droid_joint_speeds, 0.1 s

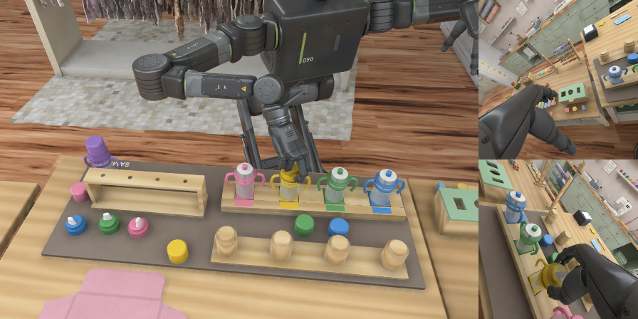R joints 93 70 -84 131 63 -69 52, 429 -229 143, -1 0 -100, 97 24 -1, 46, tips 15 17 124, 24 78 125, 6 79 125, -10 41 58, -21 40 52. L joints 117 63 -64 126 91 -104 62, 374 244 351, 0 0 -100, -100 0 0, 96, tips 15 12 123, 21 -106 124, 4 -106 125, -13 -107 122, -28 -104 102. Torso joints 232. Base. Camera 1028 -556 855, -67 20 -71, 30 95 -1

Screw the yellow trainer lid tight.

[-0.04, -0.65, 0.03, 0.01, -0.33, -1.47, 2.01, 0.68, -0.004, -0.010, 0.000, 0.000, 0.000, 0.000, -0.003, 0.010, 0.010, 0.001, 0.008, -0.010, 0.000, 0.000, 0.000, 0.00, 0.00, 0.00, 0.00, 0.00, 0.00, 0.00, 0.00, 0.000, 0.000, 0.000, 0.000, 0.000, 0.000, 0.000, 0.000, 0.000, 0.000, 0.000, 0.000, 0.000, 0.000, 0.000, 0.000, 0.000, 0.000, 0.00]
